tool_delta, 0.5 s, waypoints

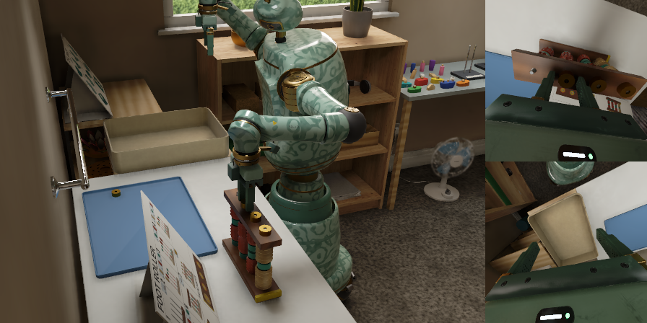R -118 521 1848, -1 100 0, 16 0 -99, 110. L 14 732 1149, 0 100 0, 36 0 -93, 42. Base. Camera 933, 0 47 88, 100 -1 0

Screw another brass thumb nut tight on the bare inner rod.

R500500500 L500500501501500378500 B500500500
